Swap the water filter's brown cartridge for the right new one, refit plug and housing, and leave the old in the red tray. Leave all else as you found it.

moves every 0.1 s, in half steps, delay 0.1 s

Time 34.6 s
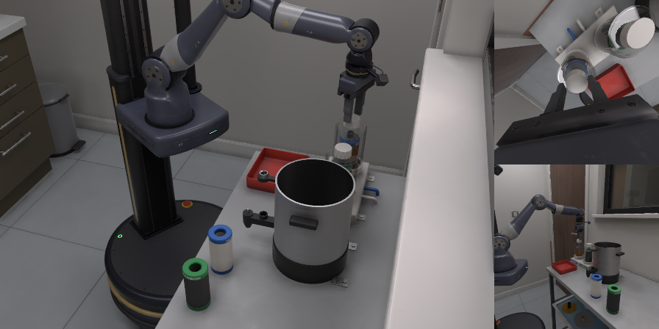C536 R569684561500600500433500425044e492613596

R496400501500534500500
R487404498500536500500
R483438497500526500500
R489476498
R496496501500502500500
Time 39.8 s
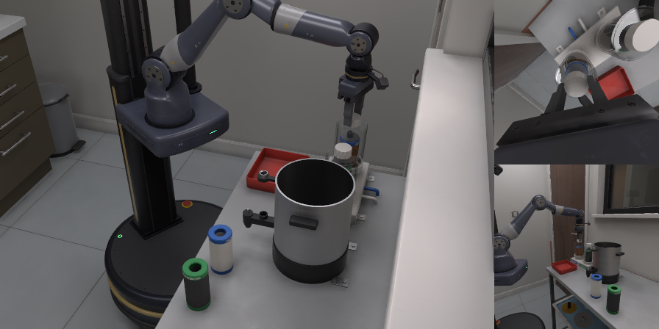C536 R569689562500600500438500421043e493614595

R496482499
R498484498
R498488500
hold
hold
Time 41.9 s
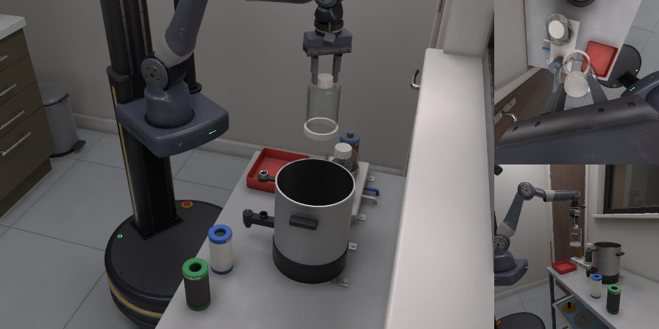C536 R545657556501600500401501485043e473598599

R450532468500536500500
R454538468500534500500
R453540466500536500500
R455540465500536500500
R457542465500534500500
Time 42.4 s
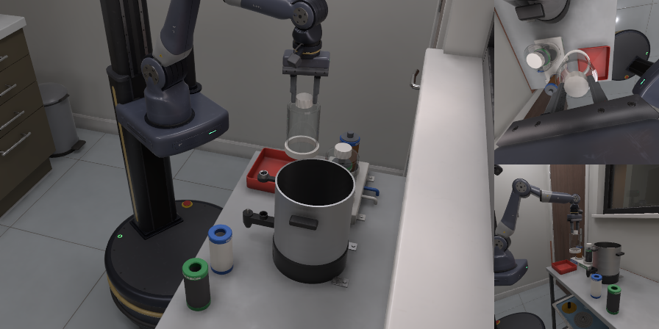C536 R533667547501600500402501519043e466595598

R459542465498534500500
R461542462498536500500
R461542462500536500500
R463542462500534500500
R464542460500534500500
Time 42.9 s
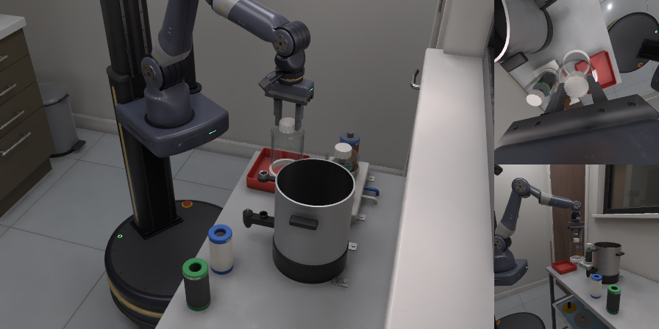C536 R522680537500600500413500550043e464596593

R464542460500536500500
R465544462500536500500
R467546463500534500500
R472550468500532500500
R480554477498530500500
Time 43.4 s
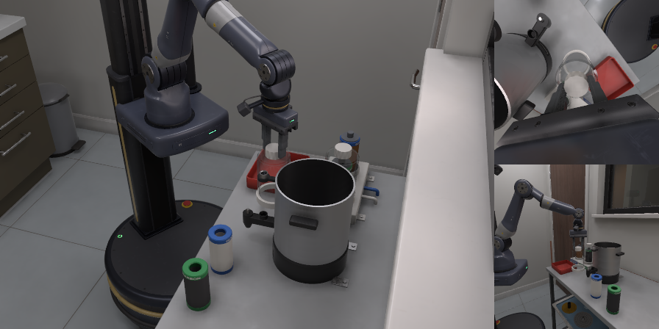C536 R514692526500600500434500575043e464599586

R488546490498522500500
R495530497500514500500
R498518500
R498512500
hold
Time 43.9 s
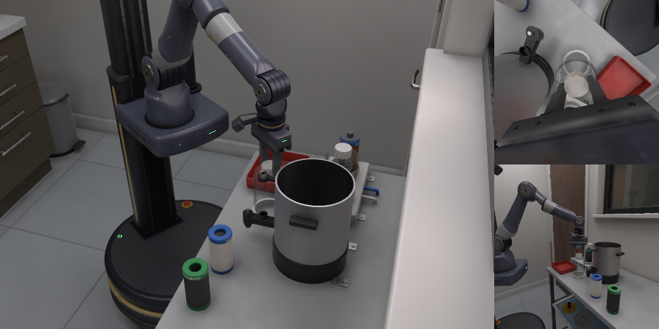C536 R512702524500600500446500584043e466602581

hold
R498500502500500500519
R498498502
hold
R498494500
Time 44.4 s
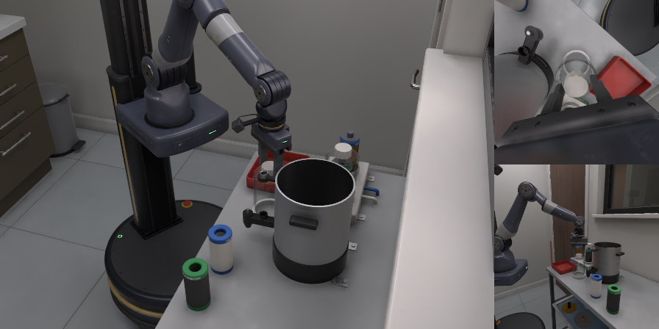C536 R512702524500600500446500584057e466602581

R498484500
R498470502500500498514
R503456508498504498500
R509450517497508496500
R523468537496516491500
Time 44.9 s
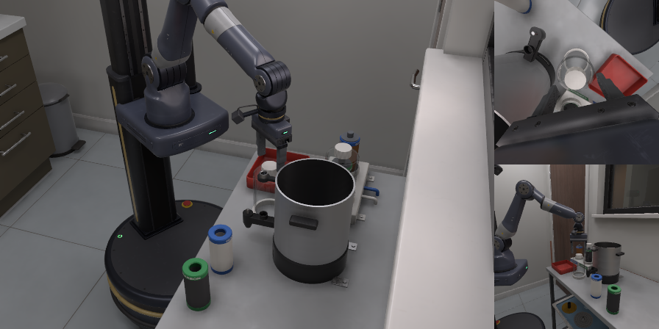C536 R513695525501600499448501585076e464600584

R537492556496526487500
R545508569495532485500
R547510571493532483500
R549512568495532483500
R552512564497532482500
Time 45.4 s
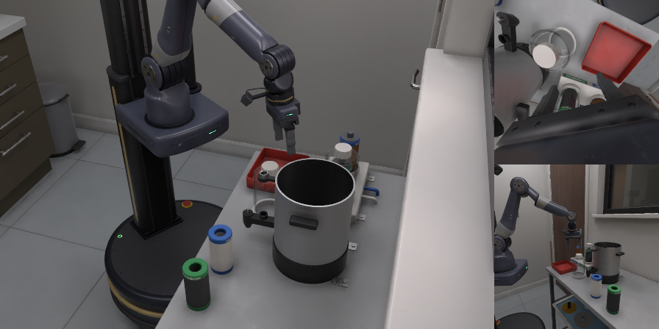C536 R523695541512599492472511595076e462595594

R555510555498532480500
R558510551500534480500
R561510544503532481500
R566512539505532481500
R569510532504532479500
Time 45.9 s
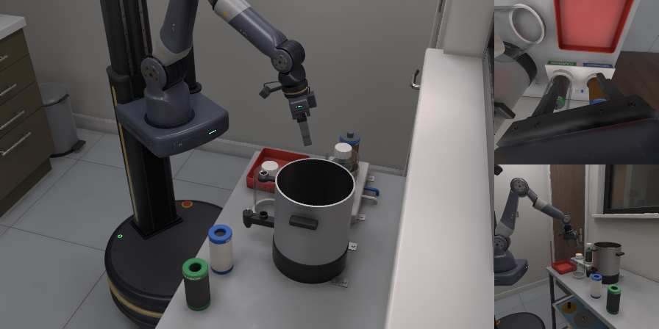C536 R539698555526596486504513599076e465594601

R570510528506530479500
R570510526506530479500
R571510524506530479500
R566518519507526481500
R561530509505520485500
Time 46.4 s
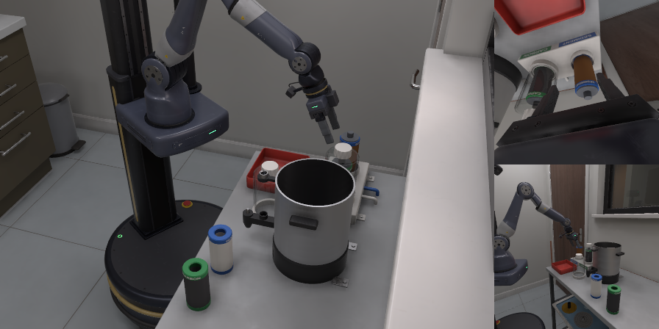C536 R559701562539591482534504594076e474598602

R550546497502510489500
R539556489
R524548488
R515530491500500500500
R505514495
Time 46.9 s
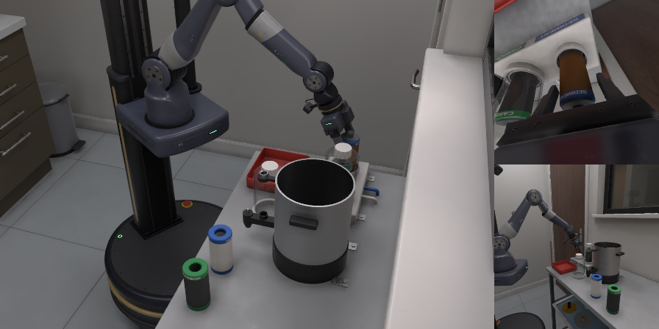C536 R570714561542589481541500591076e486606599

hold
hold
R496498501500500500470
hold
hold
hold
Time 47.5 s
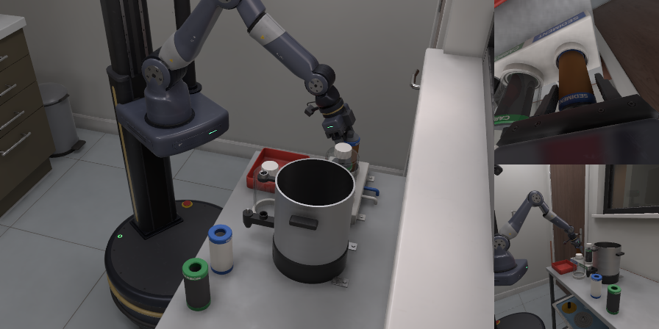C536 R571715561542589481541500591065e488608598

hold
hold
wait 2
R498484500
R496468501
R492448499
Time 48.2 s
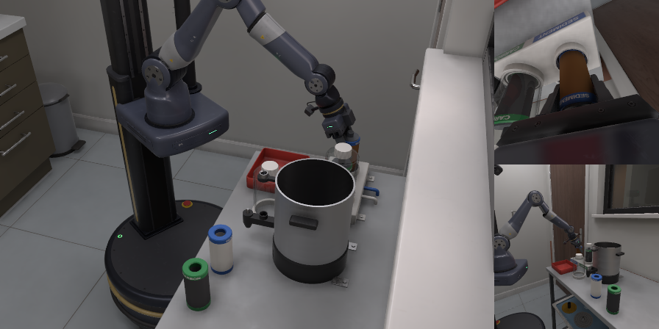C536 R571714561542589481541500591055e487607598

R482438501500502498500
R454450502500504500500
R426470505500506500500
R405488505500508500500
R396498507500508500500
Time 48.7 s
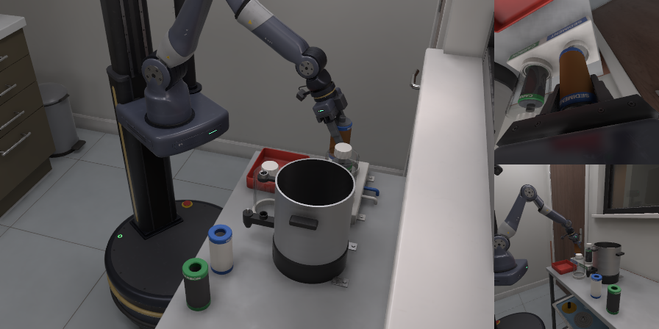C536 R562703561542589480543500590055e476599602

R392514507500510500500
R394530507500510500500
R399544506500510502500
R408552506502510502500
R424556506500508500500
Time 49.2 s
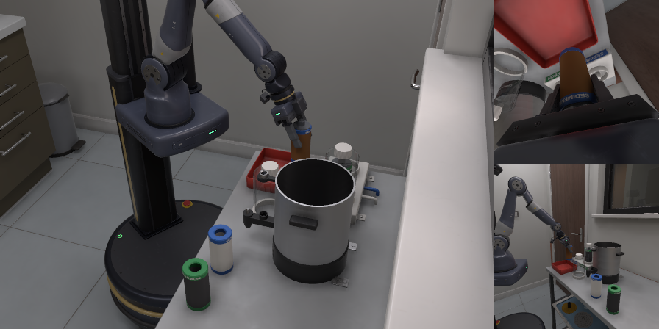C536 R534708563540588476551500586055e463592605

R441554502500506500500
R468546502500504500500
R488534500
R498522500
R500512500
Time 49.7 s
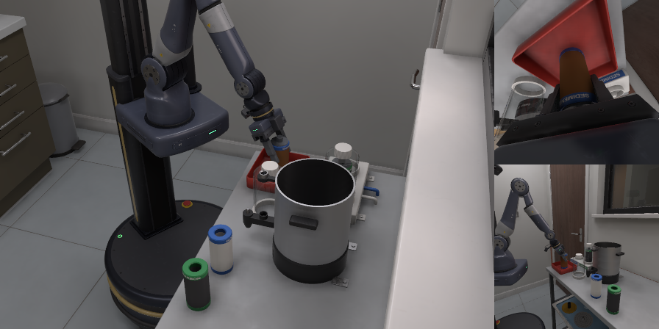C536 R522721563539588474555500583055e466595600

R500506500
hold
hold
R498500500500500500517
R498498500
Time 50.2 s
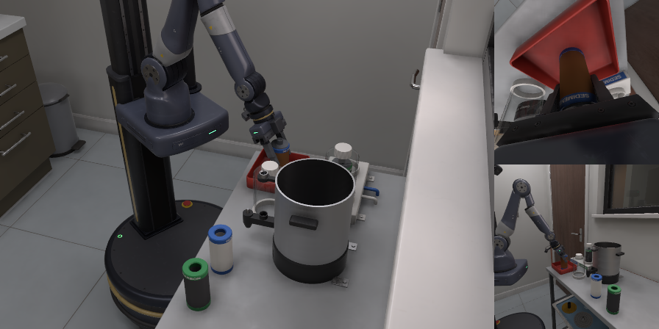C536 R522723563539589474555500583055e468595599

hold
R498494498
R496486501
R492472503
R483448509
